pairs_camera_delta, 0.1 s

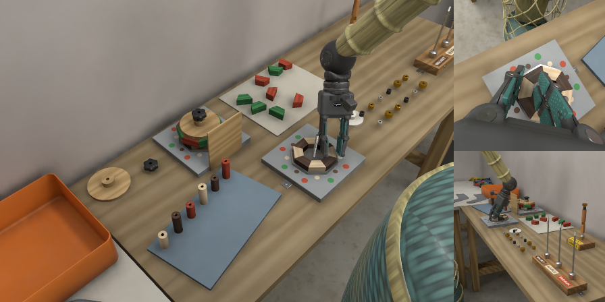R 275 -9 1123, 1 96 28, -100 0 4, 29. Camera 865, -2 -70 -71

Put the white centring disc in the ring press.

position x=+6 y=-19 z=-6 rotation rx=+1.9 ry=+3.4 rz=+3.0
